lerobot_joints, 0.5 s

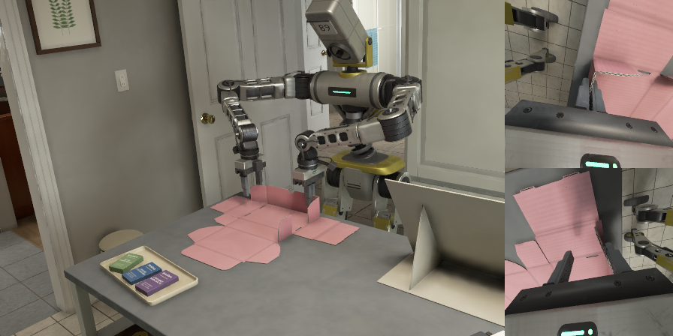R joints 93 41 -112 103 88 -70 -29, 431 -174 921, 0 0 -100, -100 -2 0, 60. L joints 83 24 -102 103 80 -77 -7, 391 50 910, 1 0 -100, 100 2 1, 3. Torso joints 469. Base. Camera 1630 1032 1561, -67 -67 -31, -68 72 -9
{"right_j1.pos": 93.5, "right_j2.pos": 40.9, "right_j3.pos": -112.3, "right_j4.pos": 103.2, "right_j5.pos": 87.9, "right_j6.pos": -69.8, "right_j7.pos": -29.0, "right_grip.pos": 55, "left_j1.pos": 83.1, "left_j2.pos": 23.7, "left_j3.pos": -101.8, "left_j4.pos": 103.1, "left_j5.pos": 80.0, "left_j6.pos": -77.4, "left_j7.pos": -7.5, "left_grip.pos": 2, "t1.pos": 469.2, "forward.pos": 0.0, "left.pos": 0.0, "turn_left.pos": 0.0}

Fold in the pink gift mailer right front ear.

{"right_j1.pos": 92.0, "right_j2.pos": 28.5, "right_j3.pos": -110.0, "right_j4.pos": 89.2, "right_j5.pos": 91.9, "right_j6.pos": -71.0, "right_j7.pos": -31.0, "right_grip.pos": 54, "left_j1.pos": 83.3, "left_j2.pos": 23.8, "left_j3.pos": -101.7, "left_j4.pos": 103.3, "left_j5.pos": 80.4, "left_j6.pos": -77.7, "left_j7.pos": -7.8, "left_grip.pos": 0, "t1.pos": 466.8, "forward.pos": 0.1, "left.pos": 0.0, "turn_left.pos": 0.0}
